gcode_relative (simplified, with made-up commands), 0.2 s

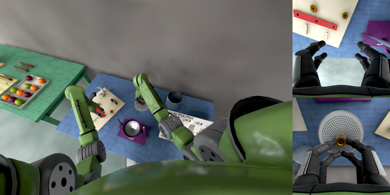R 497 -70 176, 0 -1 -100, 49 87 -1, 18, tips 18 -17 146, 18 17 146, -18 6 143, -18 -6 143. L 455 279 211, 0 0 -100, -50 -87 0, 81, tips 18 48 147, 18 -48 147, -18 -48 147, -18 48 147. Base. Camera 100 -13 907, 50 -11 -86, -21 -98 0

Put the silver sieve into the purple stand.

T1 G91 G1 X-39.3 Y33.5 Z-1.1 A0.2 B0.1 C-0.7 S2.8
T2 G91 G1 X-0.1 Y0.4 Z-0.1
